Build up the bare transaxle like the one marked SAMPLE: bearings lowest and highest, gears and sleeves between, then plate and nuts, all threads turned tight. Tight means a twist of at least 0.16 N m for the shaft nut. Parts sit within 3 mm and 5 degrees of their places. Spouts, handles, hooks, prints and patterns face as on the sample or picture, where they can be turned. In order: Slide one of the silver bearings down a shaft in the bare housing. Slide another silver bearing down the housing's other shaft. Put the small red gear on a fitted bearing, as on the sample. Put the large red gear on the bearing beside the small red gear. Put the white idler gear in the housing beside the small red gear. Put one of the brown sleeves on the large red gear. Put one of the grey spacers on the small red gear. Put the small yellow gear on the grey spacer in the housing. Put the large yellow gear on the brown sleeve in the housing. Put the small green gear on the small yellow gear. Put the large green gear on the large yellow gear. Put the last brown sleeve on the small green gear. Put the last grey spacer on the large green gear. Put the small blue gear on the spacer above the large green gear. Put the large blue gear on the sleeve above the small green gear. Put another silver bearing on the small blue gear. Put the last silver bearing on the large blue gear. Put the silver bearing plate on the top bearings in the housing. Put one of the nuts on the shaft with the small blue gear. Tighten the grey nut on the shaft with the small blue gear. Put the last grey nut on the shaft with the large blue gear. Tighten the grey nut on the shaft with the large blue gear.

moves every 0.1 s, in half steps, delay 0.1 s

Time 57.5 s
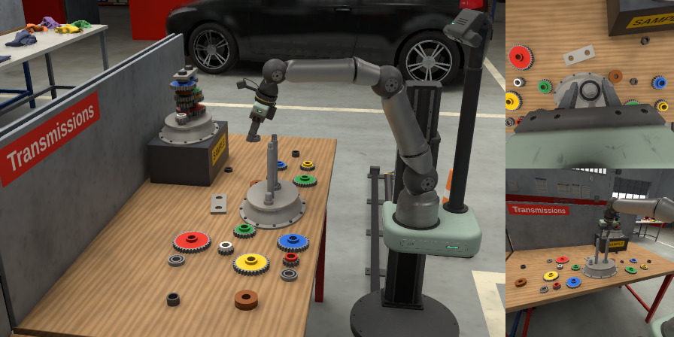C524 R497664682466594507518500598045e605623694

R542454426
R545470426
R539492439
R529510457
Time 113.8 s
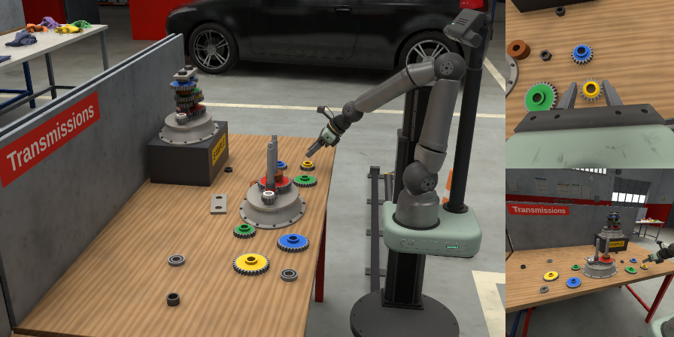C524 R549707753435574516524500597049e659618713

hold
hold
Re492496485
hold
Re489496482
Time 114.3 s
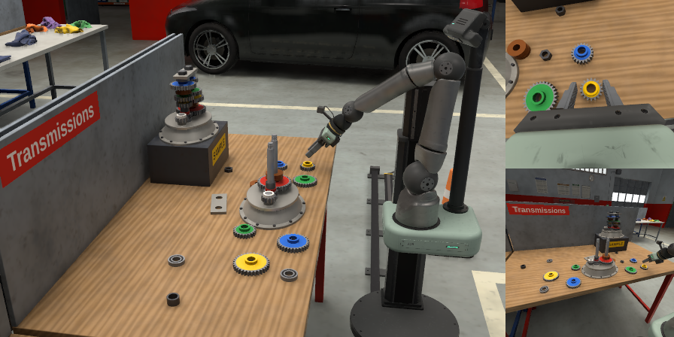C524 R549707753435574516524500597049e658617712

R497508500
R492522501
R490532502
R490536502
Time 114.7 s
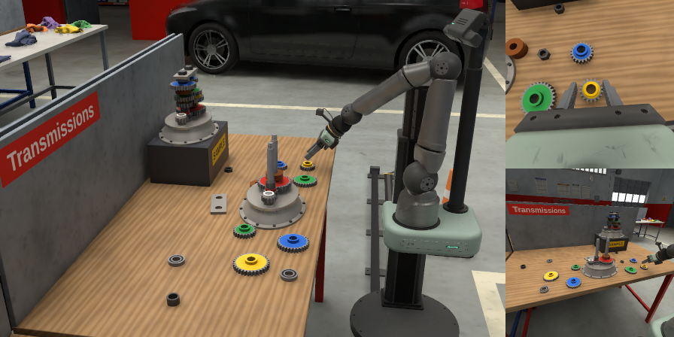C524 R548711753435574516524500597049e655617711

R493530502
R496524502
R500516500
R500508500
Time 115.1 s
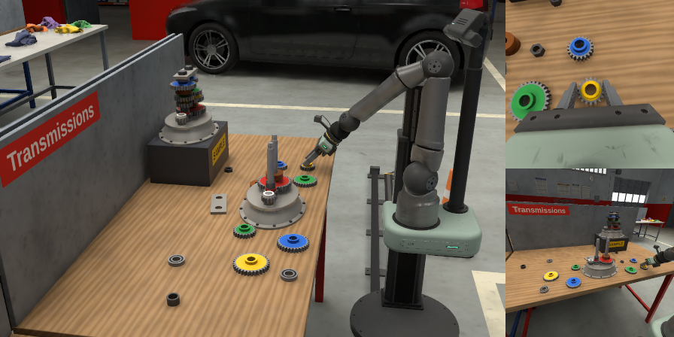C524 R547717754435574516524500597049e651617717

hold
R500500500500500500460
R500500500500500500460
R500500500500500500466
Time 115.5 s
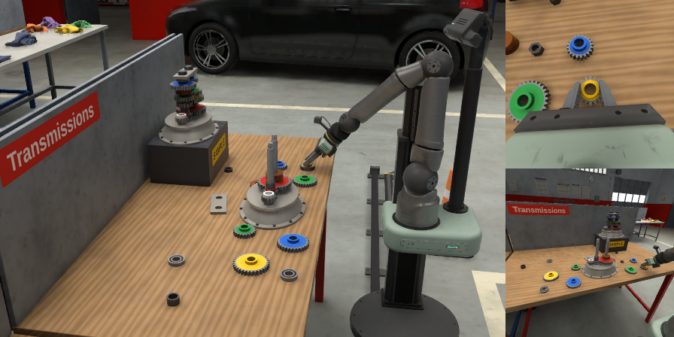C524 R547717754435574516524500597033e650617718

hold
hold
R498488499
R500468497
R498454493
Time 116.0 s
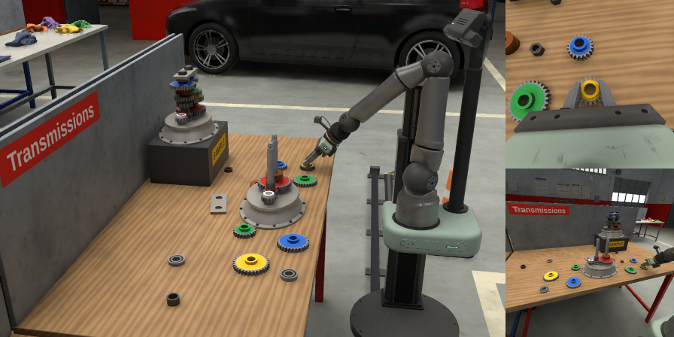C524 R547716754435574516524500597033e651617717

R493440478e528500464
R487428460500498500500e537502463
R483422446e534504461
R478424434
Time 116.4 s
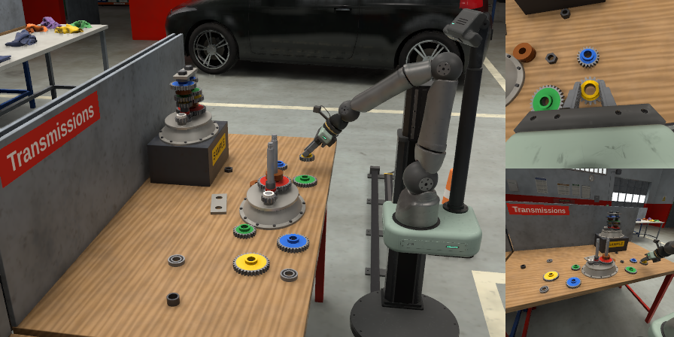C524 R545704749435574516523500597033e656617708

R474426425500498500500
R473430421
R471434420
R471434420499498502500
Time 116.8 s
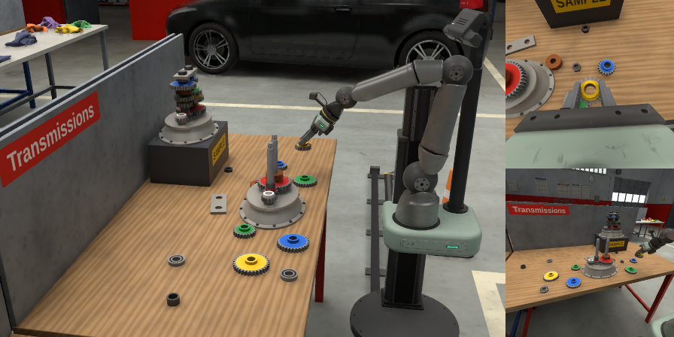C524 R540687733435575515522499597033e661617700

R471432420
R473432421
R471434423500498500500
R471434423
